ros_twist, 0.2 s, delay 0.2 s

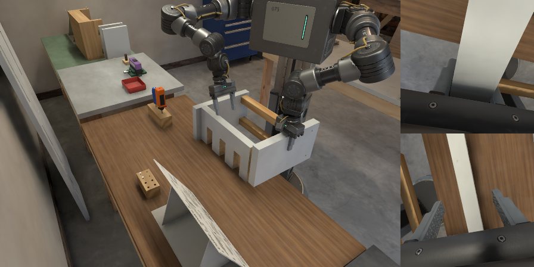R 457 -99 276, 12 30 -94, 93 -38 0, 75. L 440 185 198, -1 0 -100, -37 -93 0, 35. Base. Camera 1399 450 937, -65 -48 -59, -59 81 -1

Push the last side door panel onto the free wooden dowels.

right_twist: {linear: {x: -0.001, y: 0.010, z: -0.156}, angular: {x: -0.56, y: 0.25, z: -0.04}}
right_gripper: {position: 0.075}
left_twist: {linear: {x: -0.003, y: 0.001, z: -0.001}, angular: {x: 0.00, y: 0.00, z: 0.00}}
left_gripper: {position: 0.000}
cmd_vel: {linear: {x: 0.000, y: 0.000}, angular: {z: 0.00}}
